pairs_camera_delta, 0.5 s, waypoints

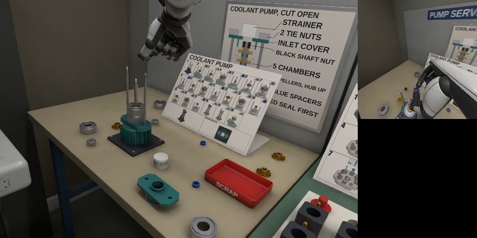R -98 -185 777, -58 62 52, 38 -36 85, 4, tips 24 47 155, 26 82 157, 10 64 89, -14 61 80, -31 59 73. Base. Camera 457, 7 -91 -41

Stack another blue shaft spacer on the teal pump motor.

position x=-38 y=+43 z=+24 rotation rx=+0.4 ry=-7.3 rz=-2.3 grip=-4 thumb thumb_x=+1 thumb_y=+7 thumb_z=-3 index index_x=+1 index_y=-6 index_z=-2 middle middle_x=+0 middle_y=+0 middle_z=+0 ring ring_x=+0 ring_y=+0 ring_z=+0 little little_x=+1 little_y=-1 little_z=+0 | base forward=+0 left=+0 turn_left=+0.0
